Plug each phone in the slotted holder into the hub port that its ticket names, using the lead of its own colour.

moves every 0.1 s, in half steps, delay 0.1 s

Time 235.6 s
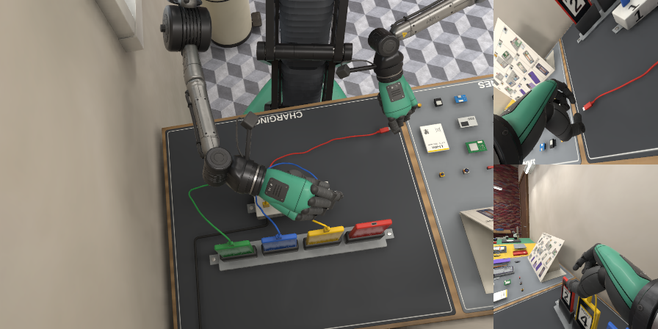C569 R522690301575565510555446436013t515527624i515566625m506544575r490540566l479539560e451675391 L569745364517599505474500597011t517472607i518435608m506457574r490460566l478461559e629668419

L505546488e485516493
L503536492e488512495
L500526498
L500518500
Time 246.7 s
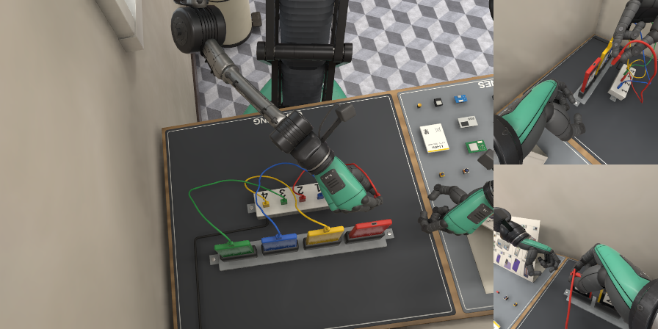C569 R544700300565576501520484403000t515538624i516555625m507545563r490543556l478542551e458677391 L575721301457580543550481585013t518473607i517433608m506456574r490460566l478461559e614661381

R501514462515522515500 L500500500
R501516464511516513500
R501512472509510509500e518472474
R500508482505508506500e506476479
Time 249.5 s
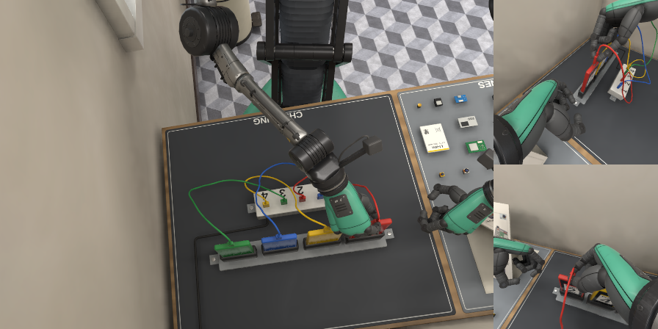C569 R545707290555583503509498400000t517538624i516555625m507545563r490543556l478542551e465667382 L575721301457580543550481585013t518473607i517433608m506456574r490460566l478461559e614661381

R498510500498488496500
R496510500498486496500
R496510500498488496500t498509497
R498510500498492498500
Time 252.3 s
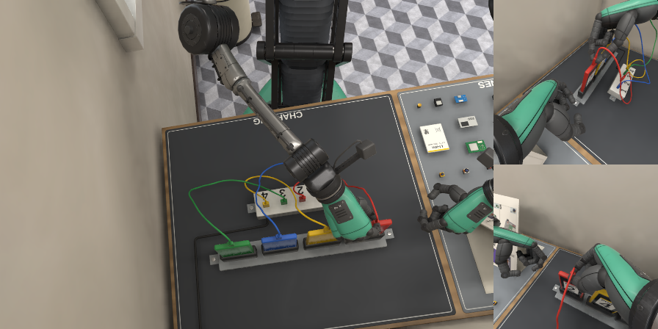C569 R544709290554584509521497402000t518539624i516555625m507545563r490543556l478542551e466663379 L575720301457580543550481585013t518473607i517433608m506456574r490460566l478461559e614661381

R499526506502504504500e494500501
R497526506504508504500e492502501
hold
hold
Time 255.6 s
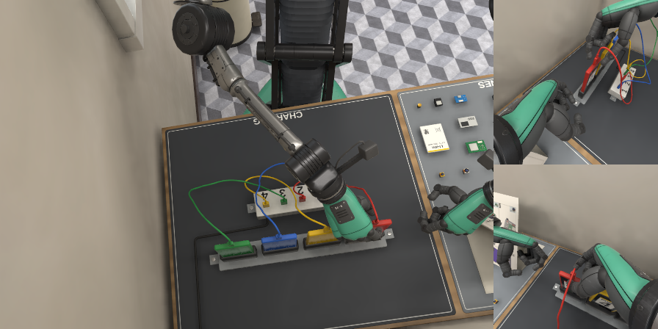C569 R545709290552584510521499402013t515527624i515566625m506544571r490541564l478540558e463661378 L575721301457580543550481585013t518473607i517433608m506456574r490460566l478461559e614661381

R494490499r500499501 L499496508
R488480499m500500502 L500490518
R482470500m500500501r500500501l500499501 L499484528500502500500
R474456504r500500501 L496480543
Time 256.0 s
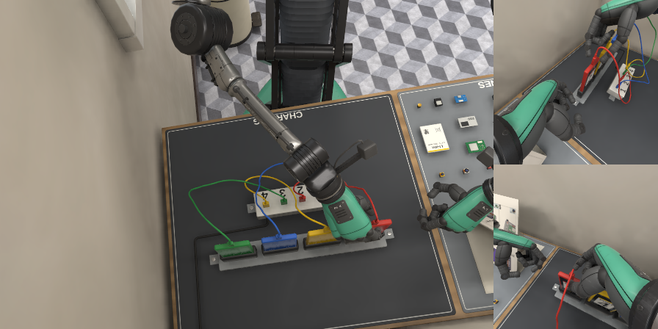C569 R543707290552585510521499402013t515527624i515566625m506544573r490540565l479540559e462661377 L575720303457580543550481585013t518473607i517433608m506456574r490460566l478461559e616661383

R467444513 L495474555502502500500
R462440528502498504500 L496470563
R464442543507496509500 L496468567502502500500
R467452559511494515500e448482501 L496468567504502500500
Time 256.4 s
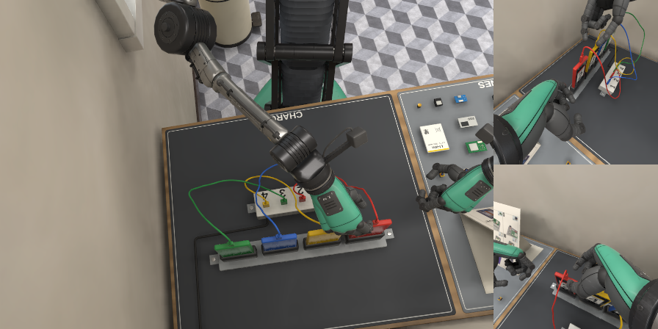C569 R537697292552585511521499402013t515527624i515566625m506544574r490540566l478539559e453660378 L574715313458580544550480584013t518473607i517433608m506456574r490460566l478461559e625660392

R470462569516492521500 L496468569
R471472575518488526500 L496468567504502502500
R473478579521486528500 L494468569
R473480581523488530500 L496468567502502500500
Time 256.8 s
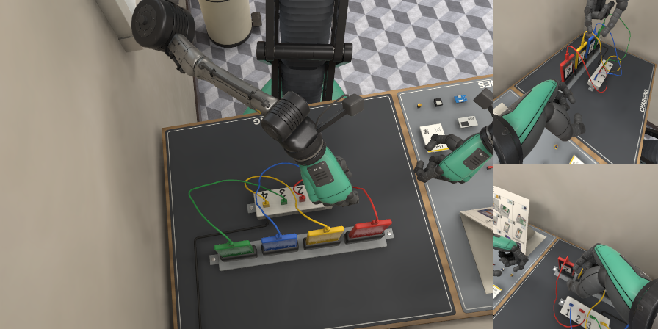C569 R531688306540589521525511404013t515527624i515566625m506544574r490540566l478539559e444657378 L574709327459579546551479583013t518473607i517433608m506456574r490460566l478461559e635653402

R473480581523488530500 L496470565504502500500
R475480575521488530500 L495472557
R478484566520488526500 L496476549
R483488552516490521500 L497482536502502500500
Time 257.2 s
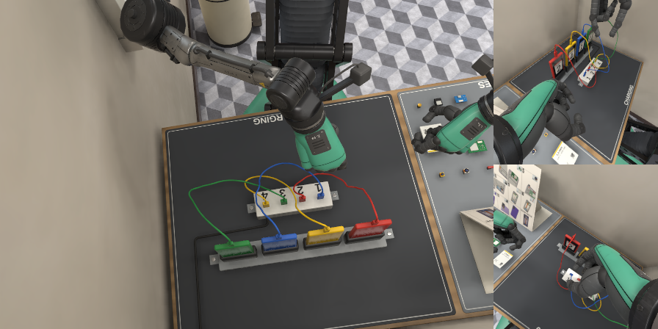C569 R525684323519591536529530409013t515527624i515566625m506544574r490540566l478539559e440652377 L573703340460579547552477582013t518473607i517433608m506456574r490460566l478461559e642642410

R489492535511494513500 L498488524
R494494519507496509500 L499494512
hold
R500500502
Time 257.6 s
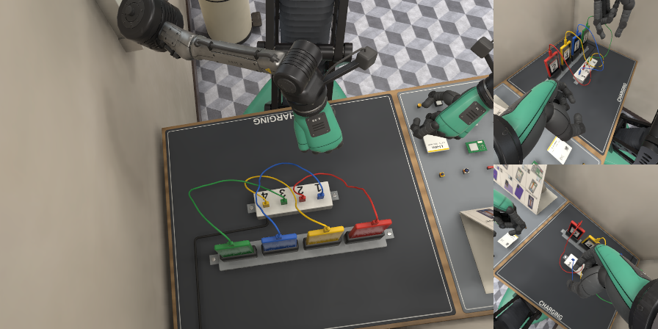C569 R522682331509589544529540413013t515527624i515566625m506544574r490540566l478539559e440650376 L572700345461578548553476582013t518473607i517433608m506456574r490460566l478461559e644634412

hold
hold
hold
hold
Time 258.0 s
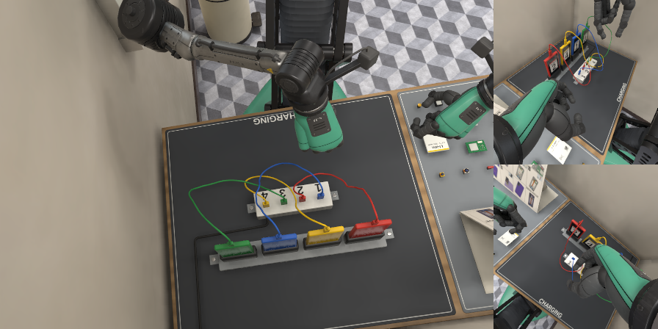C569 R522682331507589545529541414013t515527624i515566625m506544574r490540566l478539559e441650376 L572700345460578548553476582013t518473607i517433608m506456574r490460566l478461559e644634412

hold
hold
hold
hold
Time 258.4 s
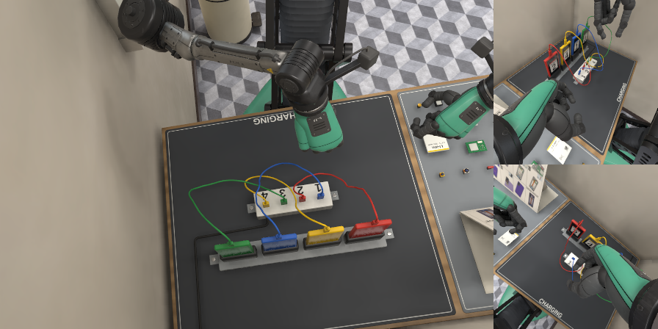C569 R522682331507589545529541414013t515527624i515566625m506544574r490540566l478539559e441650376 L572700345460578548553476582013t518473607i517433608m506456574r490460566l478461559e644634412

hold
hold
hold
hold
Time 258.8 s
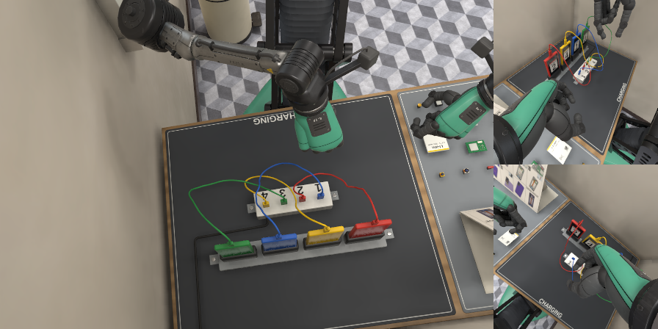C569 R522682331507589545529541414013t515527624i515566625m506544574r490540566l478539559e441650376 L572700345460578548553476582013t518473607i517433608m506456574r490460566l478461559e644634412

done
